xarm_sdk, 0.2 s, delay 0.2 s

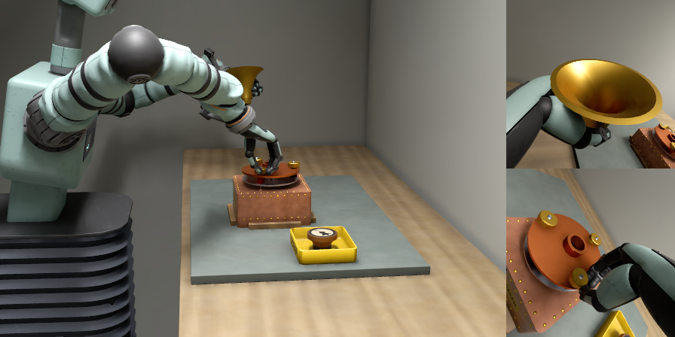R 494 -179 978, 1 0 -100, 92 39 1, 6, tips 13 35 100, 16 56 104, 5 52 103. L 499 296 1079, 0 -95 -32, -100 0 0, 27, tips 13 -19 104, 20 -58 105, 5 -60 105. Base. Camera 348 -1661 1363, 8 97 -25, 100 -9 -1
right.set_servo_cartesian([493.8, -179.1, 978.4, 179.4, 0.3, 113.1])
right.set_gripper_position(68)
right.move_thumb(12.8, 35.3, 100.1)
right.move_index(15.9, 56.2, 103.6)
right.move_middle(4.7, 52.4, 102.6)
left.set_servo_cartesian([499.2, 296.3, 1079.3, -179.6, -71.6, -90.3])
left.set_gripper_position(289)
left.move_thumb(13.2, -18.8, 104.4)
left.move_index(20.0, -58.0, 105.4)
left.move_middle(5.3, -59.7, 105.1)
base.move(0.0, 0.0, 0.0)

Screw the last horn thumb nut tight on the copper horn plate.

right.set_servo_cartesian([491.6, -167.9, 976.7, 180.0, -0.2, 100.7])
right.set_gripper_position(0)
right.move_thumb(13.5, 42.6, 98.1)
right.move_index(18.7, 50.5, 102.9)
right.move_middle(5.0, 48.0, 101.6)
left.set_servo_cartesian([498.2, 301.7, 1079.1, -179.5, -71.9, -90.4])
left.set_gripper_position(130)
left.move_thumb(14.5, -31.8, 101.4)
left.move_index(19.3, -52.0, 104.1)
left.move_middle(5.2, -53.0, 103.0)
base.move(0.0, 1.1, 0.1)
